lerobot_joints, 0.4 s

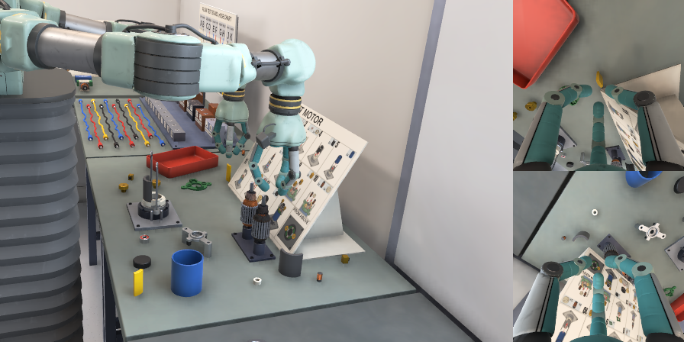R joints 91 49 -94 81 -122 104 76, 559 -350 984, -1 1 -100, -23 97 1, 24, tips 0 -20 147, 17 10 147, -17 10 147. L joints 78 13 -85 55 -133 102 18, 625 108 893, -1 0 -100, 99 14 -1, 24, tips 0 20 147, 17 -10 146, -17 -10 147. Torso joints 416. Base. Camera 136 -1222 1378, 37 86 -36, 93 -37 8
{"right_j1.pos": 90.6, "right_j2.pos": 49.0, "right_j3.pos": -94.3, "right_j4.pos": 81.2, "right_j5.pos": -121.5, "right_j6.pos": 104.3, "right_j7.pos": 76.1, "right_grip.pos": 17, "right_thumb_x.pos": 0.0, "right_thumb_y.pos": -20.0, "right_thumb_z.pos": 146.7, "right_index_x.pos": 17.4, "right_index_y.pos": 9.9, "right_index_z.pos": 146.8, "right_middle_x.pos": -17.4, "right_middle_y.pos": 9.9, "right_middle_z.pos": 146.8, "left_j1.pos": 77.5, "left_j2.pos": 13.1, "left_j3.pos": -85.1, "left_j4.pos": 54.7, "left_j5.pos": -132.9, "left_j6.pos": 102.5, "left_j7.pos": 17.6, "left_grip.pos": 17, "left_thumb_x.pos": 0.0, "left_thumb_y.pos": 20.3, "left_thumb_z.pos": 147.1, "left_index_x.pos": 17.4, "left_index_y.pos": -9.7, "left_index_z.pos": 146.5, "left_middle_x.pos": -17.2, "left_middle_y.pos": -9.8, "left_middle_z.pos": 146.9, "t1.pos": 416.3, "forward.pos": 0.0, "left.pos": 0.0, "turn_left.pos": 0.0}

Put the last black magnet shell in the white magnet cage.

{"right_j1.pos": 81.1, "right_j2.pos": 46.7, "right_j3.pos": -93.4, "right_j4.pos": 66.0, "right_j5.pos": -119.6, "right_j6.pos": 93.3, "right_j7.pos": 66.1, "right_grip.pos": 17, "right_thumb_x.pos": 0.0, "right_thumb_y.pos": -20.3, "right_thumb_z.pos": 146.8, "right_index_x.pos": 17.2, "right_index_y.pos": 10.4, "right_index_z.pos": 147.0, "right_middle_x.pos": -17.2, "right_middle_y.pos": 10.4, "right_middle_z.pos": 147.0, "left_j1.pos": 76.8, "left_j2.pos": 12.9, "left_j3.pos": -85.0, "left_j4.pos": 54.3, "left_j5.pos": -133.4, "left_j6.pos": 101.3, "left_j7.pos": 18.6, "left_grip.pos": 17, "left_thumb_x.pos": 0.0, "left_thumb_y.pos": 20.3, "left_thumb_z.pos": 147.0, "left_index_x.pos": 17.5, "left_index_y.pos": -9.7, "left_index_z.pos": 146.4, "left_middle_x.pos": -17.8, "left_middle_y.pos": -10.4, "left_middle_z.pos": 146.9, "t1.pos": 416.3, "forward.pos": 0.0, "left.pos": 0.0, "turn_left.pos": 0.0}
